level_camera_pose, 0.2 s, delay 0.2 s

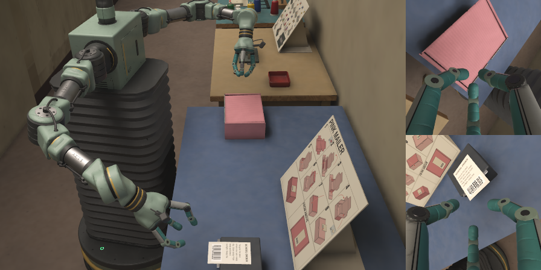R -80 822 823, 68 73 8, -72 68 -16, 51, tips 0 -34 147, 29 17 147, -29 17 147. L 141 794 1711, -12 82 -56, -17 -58 -80, 19, tips 0 17 147, 15 -8 147, -15 -9 147. Base. Camera 980, -2 54 84, 100 4 0
R480706456568573508428568484051t500500500i500500500m500500500 L535698678488582444483442420019t500500500i500500500m500500500 B500500500

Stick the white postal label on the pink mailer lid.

R484723456570571496429570504052t500500499m499501500
